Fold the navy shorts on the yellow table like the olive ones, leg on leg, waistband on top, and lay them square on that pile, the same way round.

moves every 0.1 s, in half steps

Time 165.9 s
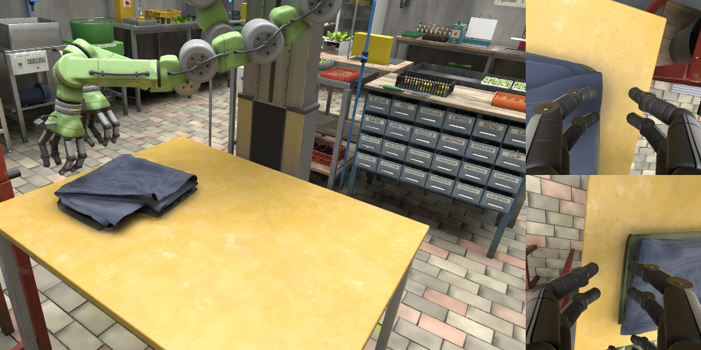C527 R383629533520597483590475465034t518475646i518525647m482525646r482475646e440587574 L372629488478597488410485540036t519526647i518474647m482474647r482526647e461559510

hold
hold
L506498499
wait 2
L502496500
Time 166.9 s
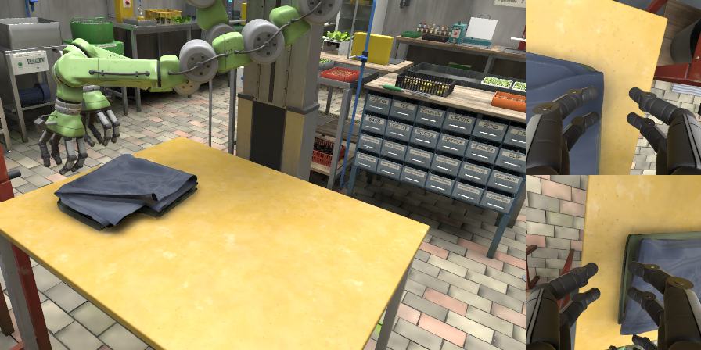C527 R383629533520597483590475465038t518473646i518527647m482527646r482473647e439586574 L373628487480597488410486540038t519527647i518473647m482473647r482527647e461559510

R491470504t500484500i500517500m500517500r500483500 L527458487503500493500t500516500i500483500m500483500r500517500
R489468504t500482500i500519500m500519500r500481500 L529460487504498491500t500518500i500482500m500481500r500519500
R489470504t500482500i500519500m500519500r500481500 L527458487504498491500t500518500i500481500m500481500r500519500
R489472506t500482500i500519500m500519500r500481500 L527460487504500491500t500518500i500481500m500481500r500519500
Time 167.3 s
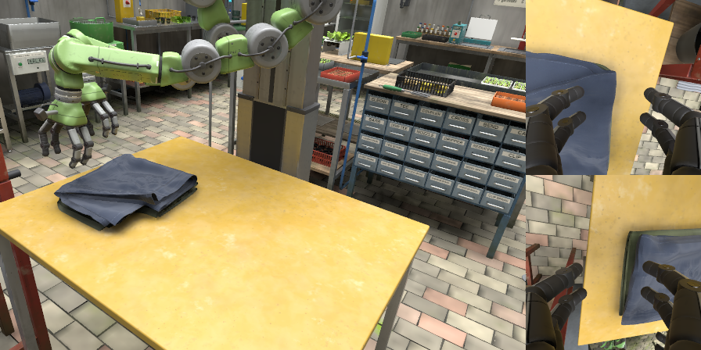C527 R381623533520597483590475465073t518455647i518544647m482544647r482456647e437581573 L378621485484598490409490539073t519545647i518456647m482456647r482544647e463558508

R489470506t500482500i500519499m500519500r500481500 L527460487504500491500t500518500i500481500m500481500r500519500
R489470504t500481500i500519500m500519500r500481500 L529460487504498491500t500518499i500481499m500481499r500519499
R493472503t500485500i500515499m500515499r500484499 L531462486503498493500t500514500i500485499m500485499r500515499
R496476501t500492500m500509500 L536466482503500494500
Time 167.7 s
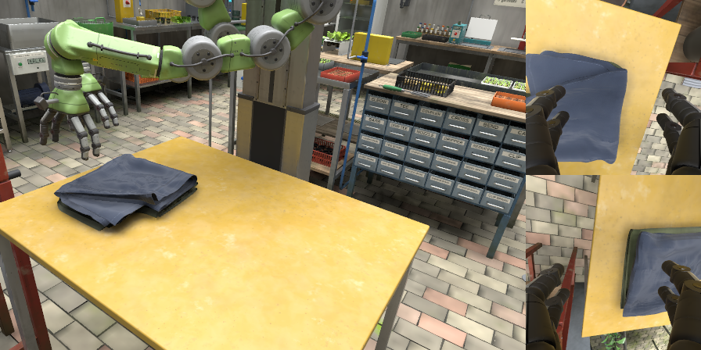C527 R377616534520596483590475465125t518429647i518570647m482570647r482430647e434575572 L384611481491599493408494538123t519570646i518430647m482430647r482570647e464556506

R498480500t500497500m500504500 L539470479503500494500t500504500m500496500
R498480500t500499500 L539472479503500494500
R498480500i500501500 L538472481503500494500
R498480502 L536472481503500494500
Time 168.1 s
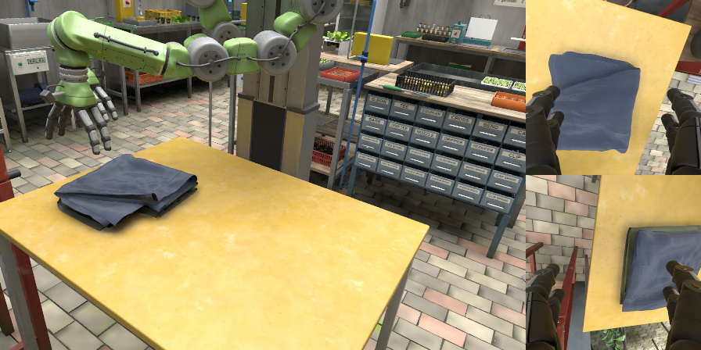C527 R376612534520596483590475465126t518426647i518573646m482574647r482425646e433571572 L392605477494600496408497538126t519574646i518426646m482426647r482574646e468556503

R498482502 L537472479503500494500
R498482502 L538472481505500493500
R498480500 L538472481505500495500
R498480500 L539472479503500494500
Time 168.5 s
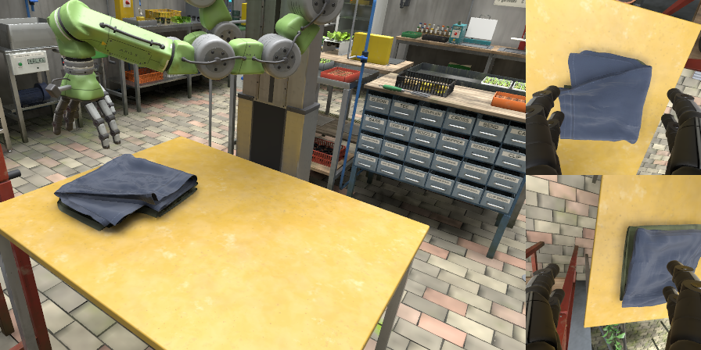C527 R375608534520596483590475465126t518426647i518574646m482574647r482425646e432567572 L400599473498600499408498538126t519574646i518426646m482426647r482574646e472553501

R500484500 L529480487
hold
hold
hold
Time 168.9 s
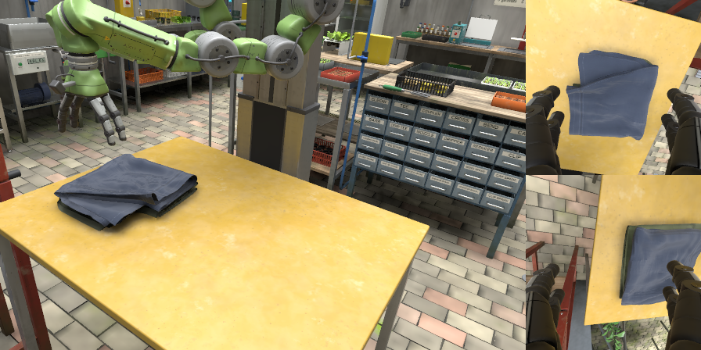C527 R375607534520597483590475465126t518426647i518574646m482574647r482425646e432565572 L403597471500600500408500538126t519574646i518426646m482426647r482574646e473552500

hold
hold
hold
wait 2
R504498501 L510502502502500500500t500498500i500502500m500501500r500498500
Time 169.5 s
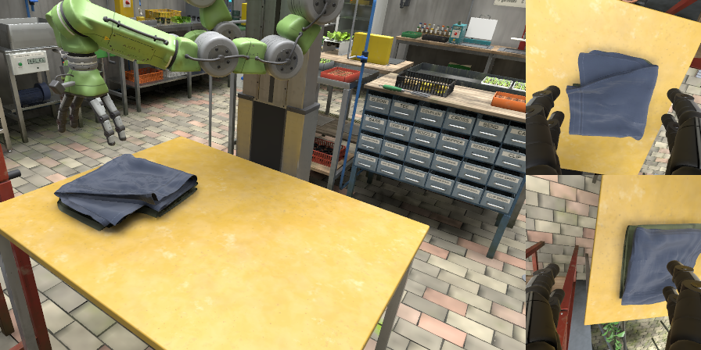C527 R375607534520597483590475465126t518426647i518574646m482574647r482425646e432565572 L403597471500600499408500538126t519574646i518426646m482426647r482574646e473552500

L516506503t500493500i500508500m500507500r500492500
L520508504502500498500t500487500i500513500m500512500r500487500
L522508504502500498500t500488500i500512500m500511500r500488500
L522510504502500498500t500491500i500512500m500510499r500488500
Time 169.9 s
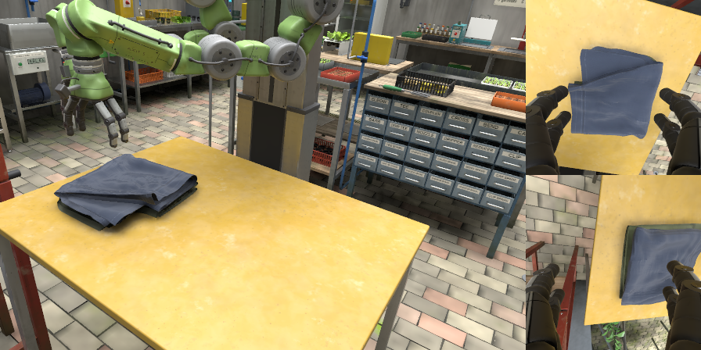C527 R375606534520596483590475465126t518426647i518574646m482574647r482425646e432565572 L406598472501600501408500538108t519562647i518438647m482437647r482562647e476554500

L522512504502500498500t500494500i500512500m500510499r500488500
R502498500 L522512504t500496500i500512500m500511500r500488500
L523512507502500498500t500495500i500512500m500512500r500488500
L523514507504500499500t500494500i500512500m500513500r500488500
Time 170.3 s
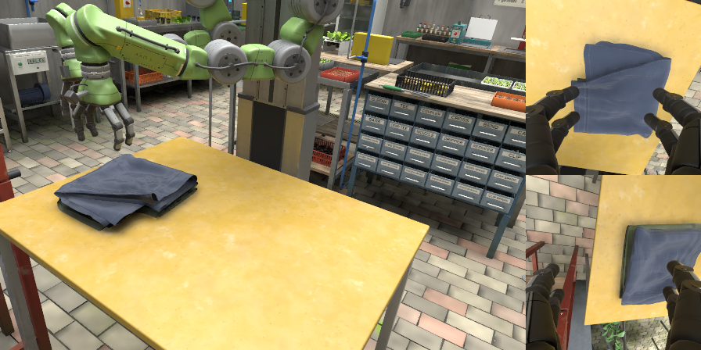C527 R375606534520596483590475465126t518426647i518574646m482574647r482425646e432565572 L411601473502600503408500538088t519556647i518452646m482449647r482548646e479557501

L524514505t500492500i500512500m500512500r500488500
L526516505504500499500t500491500i500512500m500512500r500488500
L526516505t500491500i500512500m500512500r500488500
L525516507502500498500t500491500i500512500m500512500r500488500
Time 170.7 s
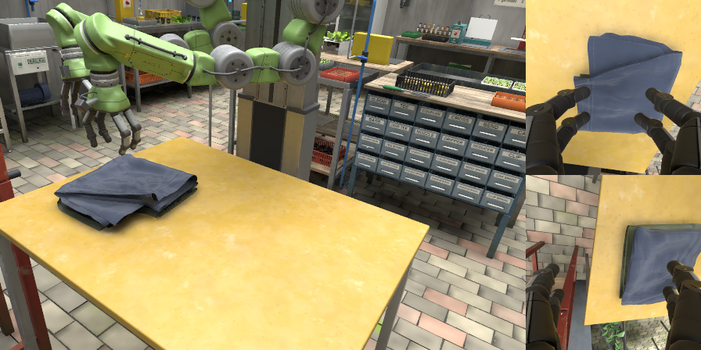C527 R375606534520596483590475465126t518426647i518574646m482574647r482425646e432565572 L415605474502600506408500538064t519546647i518465647m482463647r482535647e483560502

L525518507502500498500t500491500i500512500m500512500r500488500
L525518507504500499500t500488500i500512500m500512500r500488500
L527518507504500499500t500488500i500512500m500512500r500488500
L527520507504500499500t500488500i500510500m500512500r500493500
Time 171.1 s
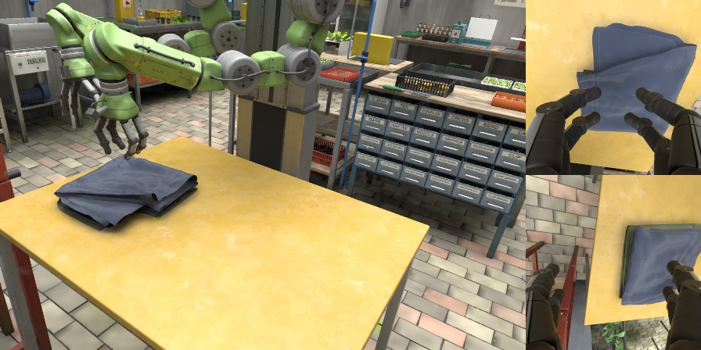C527 R375606534520596483590475465126t518426647i518574646m482574647r482425646e432565572 L420609476503600508408500538037t519533647i518479647m482477647r482521647e487563503

L527520505505500497500t500488500i500505500m500505500r500495500
L526520505t500487500i500503500m500505500r500496500
L525520507502500498500t500496499i500502499m500502499r500498499
L525522509504500499500t500493497i500514495m500515495r500486495
